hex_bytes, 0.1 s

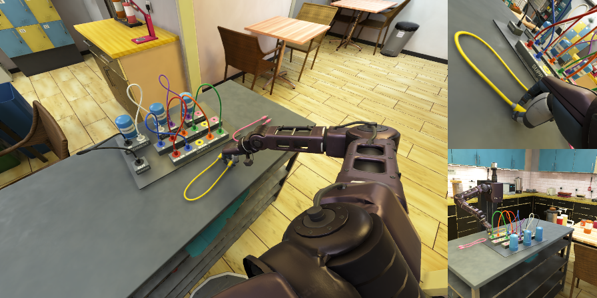R 21 571 420, -2 100 -4, -89 0 46, 4, tips 13 27 104, 13 50 105, 6 37 55, -9 35 49, -18 35 44. Base. Head -36 49. Camera 583, 0 75 66, 100 0 0

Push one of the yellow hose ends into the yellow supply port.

8087FA8047F67277FFFFF800800800800800800800800800800800800800800800800800800800800
